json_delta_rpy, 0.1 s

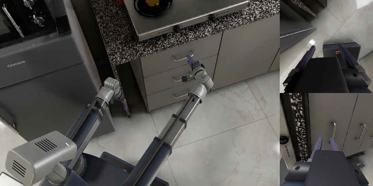R 839 -99 179, 65 63 -41, -29 -29 -91, 28. L 479 170 38, 0 0 -100, 0 -100 0, 80. Camera -94 -434 1635, 38 29 -88, 46 -88 -9

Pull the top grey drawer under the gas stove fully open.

{"right": {"position": {"x": 0.1, "y": -0.2, "z": -7.7}, "rotation": {"roll": 0.6, "pitch": -0.6, "yaw": 0.0}}, "left": {"position": {"x": -0.2, "y": 0.0, "z": -10.9}}}
